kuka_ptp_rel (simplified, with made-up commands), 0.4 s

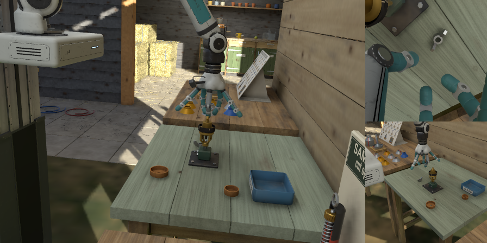R joints -27 49 96 0 34 -63, 556 257 144, 0 0 -100, 0 100 0, 42, tips 0 -28 146, 112 -36 130, 17 24 147, -17 23 147, -112 -36 130. Torso joints 860. Base. Camera 669 -966 483, -16 94 -30, 98 19 6

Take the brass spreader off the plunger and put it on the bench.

PTP_REL {A1 7.19, A2 -7.67, A3 6.55, A4 -0.01, A5 1.15, A6 -7.18}
GRIP(41.4)
